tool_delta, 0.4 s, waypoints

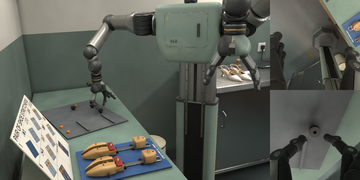R -226 517 1461, 4 100 5, 61 -6 79, 37, tips 0 -29 145, 23 102 129, 0 26 147, -23 102 129. L 287 222 781, 0 100 0, -89 0 45, 126, tips 0 76 145, 23 -74 147, 0 -74 147, -23 -74 147. Base. Camera 1429, -1 29 96, 100 4 0

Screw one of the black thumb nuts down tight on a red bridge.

R502500526500501500501t500500500i500500500m500501500r500500501 L500500500500500500500 B500500500
